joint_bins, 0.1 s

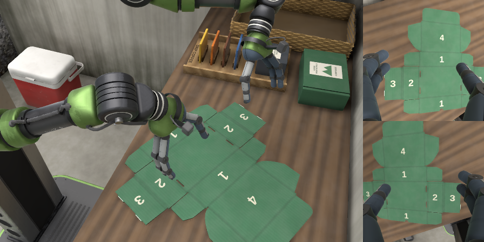R joints -21 8 102 24 -63 126, 594 -3 1070, 38 1 -93, -38 -91 -16, 110, tips 0 -64 145, 12 63 147, -12 63 147. L joints 17 43 47 53 -107 42, 720 262 1072, 34 -36 -87, -51 -85 15, 110, tips 0 64 146, 12 -63 147, -12 -63 147. Torso joints 805. Base. Camera 742 -440 1687, -23 63 -74, 94 34 0

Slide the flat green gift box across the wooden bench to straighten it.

128 128 128 128 128 127 222 128 128 128 128 128 128 128 128 128 128 127 129 128 128 128 223 128 128 128 128 128 128 128 128 128 121 128 128 128
